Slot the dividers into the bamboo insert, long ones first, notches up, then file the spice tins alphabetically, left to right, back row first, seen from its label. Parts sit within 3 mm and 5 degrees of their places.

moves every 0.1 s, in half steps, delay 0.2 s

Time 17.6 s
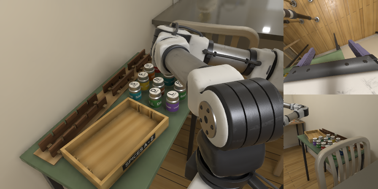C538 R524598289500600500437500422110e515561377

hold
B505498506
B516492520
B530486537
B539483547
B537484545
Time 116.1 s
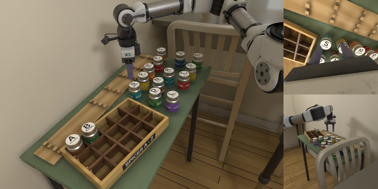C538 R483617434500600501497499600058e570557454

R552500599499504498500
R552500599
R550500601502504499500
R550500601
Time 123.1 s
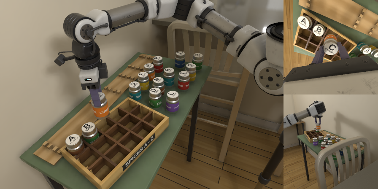C538 R459606379500600500491500600043e532551434

R498550501
R500548500
R500542500
R500538500
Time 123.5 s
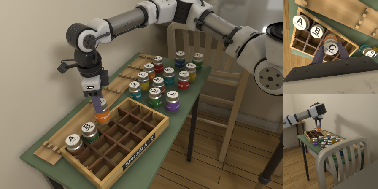C538 R459614379500600500491500600043e531555435

R500538500
R500536500
R500532500
R500524500
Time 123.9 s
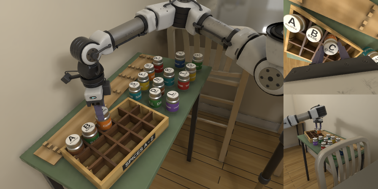C538 R459623379500600500491500600043e531559435

R500516500500500500515
R500508500
hold
hold
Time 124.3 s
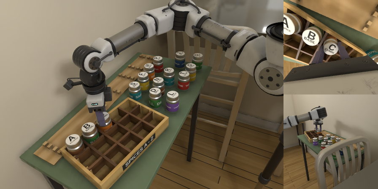C538 R459628379500600500491500600043e530561436

hold
hold
hold
hold
hold
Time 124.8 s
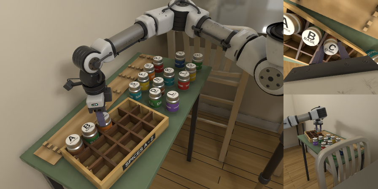C538 R459628379500600501491499600049e530561435

hold
R500488500
R501474502
R509458506
R520450513500498500500
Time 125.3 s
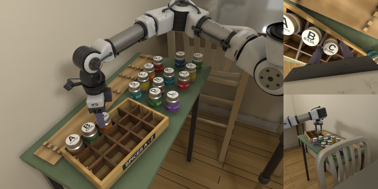C538 R459628379500600500491500600058e530561435

R543456532500496500500
R565470549500494500500
R579486559500492500500
R582494560500490500500
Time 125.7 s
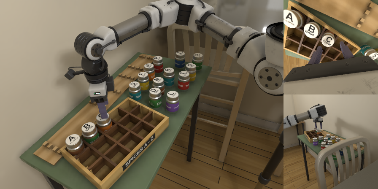C538 R464619382500600500490500599058e535556438

R584500561502492499500
R584500561502492499500
R583502562501492497500e600510537
R582502560499492498500
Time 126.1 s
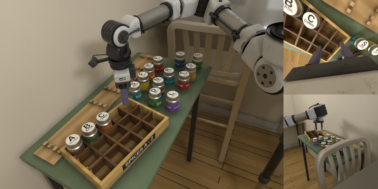C538 R481617395499600501484499599058e554555448

R574504555499492498500
R567506548500494500500
R552514538502496499500
R539518530
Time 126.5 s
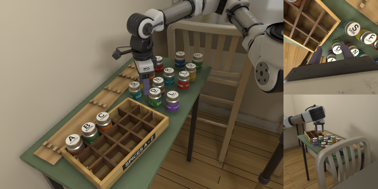C538 R497617407500600500478500598058e575557455

R522518517
R510514508
R503508501
R500504500
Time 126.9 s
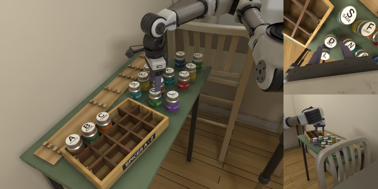C538 R506620414500600501477499597058e586559456

hold
R500500500
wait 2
R497512499
R493524497
